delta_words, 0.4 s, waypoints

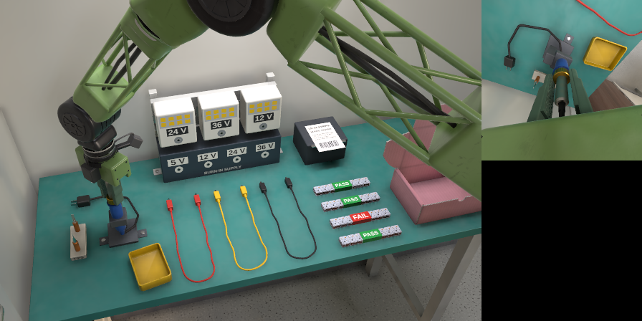R -289 794 744, 0 100 0, 82 0 -58, 27. Base. Camera 931, 0 67 74, 100 0 0

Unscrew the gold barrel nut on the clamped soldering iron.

R right 0 ccw 33 close 8 B500500500
